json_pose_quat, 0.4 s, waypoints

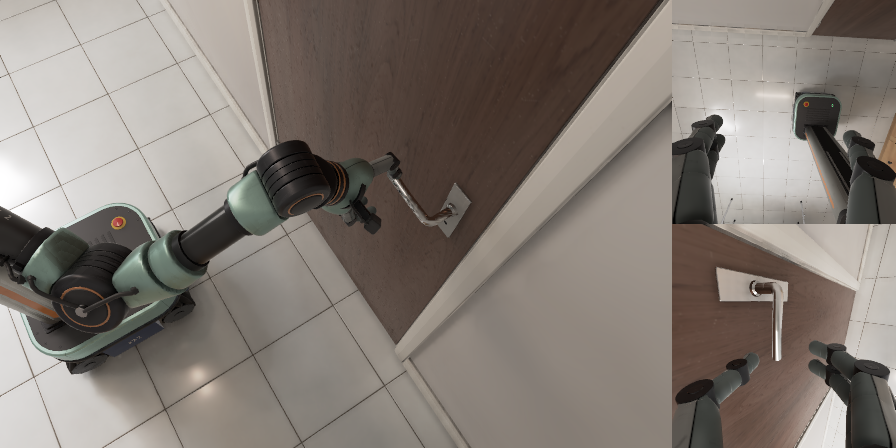R 643 -551 1068, 64 1 -77, -77 -8 -63, 54, tips 0 -36 146, 12 35 147, -12 35 147. L 314 325 1123, 0 0 -100, 0 -100 0, 126, tips 0 75 145, 12 -74 147, -12 -74 147. Camera 375 -812 1757, 23 33 -91, 84 -54 2
{"right": {"position": [0.643, -0.551, 1.068], "rotation": [0.232, -0.694, 0.636, -0.245], "gripper": 0.054, "thumb": [0.000, -0.036, 0.146], "index": [0.012, 0.035, 0.147], "middle": [-0.012, 0.035, 0.147]}, "left": {"position": [0.314, 0.325, 1.123], "rotation": [0.001, -1.000, 0.000, 0.001], "gripper": 0.126, "thumb": [0.000, 0.075, 0.145], "index": [0.012, -0.074, 0.147], "middle": [-0.012, -0.074, 0.147]}}

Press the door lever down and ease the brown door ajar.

{"right": {"position": [0.668, -0.559, 1.052], "rotation": [0.255, -0.661, 0.659, -0.252], "gripper": 0.060, "thumb": [0.000, -0.039, 0.146], "index": [0.012, 0.038, 0.147], "middle": [-0.012, 0.038, 0.147]}}
